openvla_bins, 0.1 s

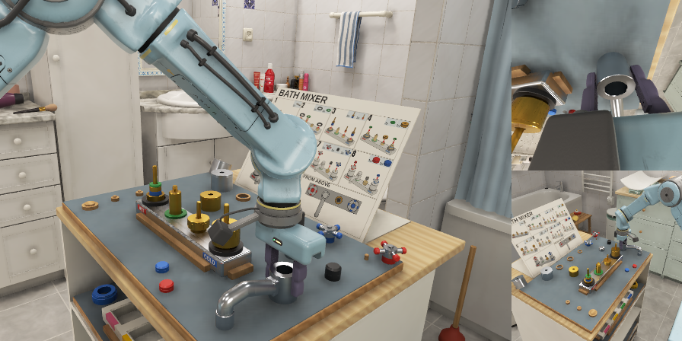R 28 155 609, -4 95 30, 65 26 -71, 43. Base. Camera 1179, 4 -95 -30

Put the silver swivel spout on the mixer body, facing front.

128 122 126 128 128 128 120 128 128 128
